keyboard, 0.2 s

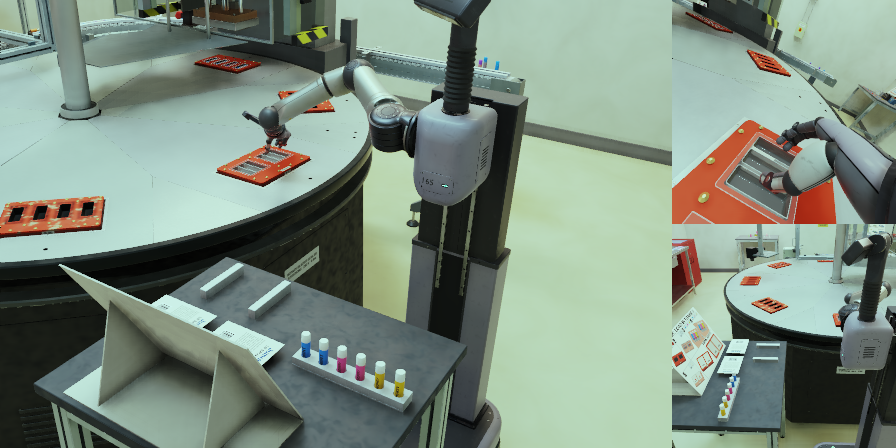R -179 828 2078, -30 90 31, 59 -8 80, 41, tips 12 13 104, 20 66 105, 5 67 105, -9 35 50. Base. Camera 1791, 1 47 88, 100 -3 0

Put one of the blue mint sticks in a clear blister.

> x1 ring 0 0 3
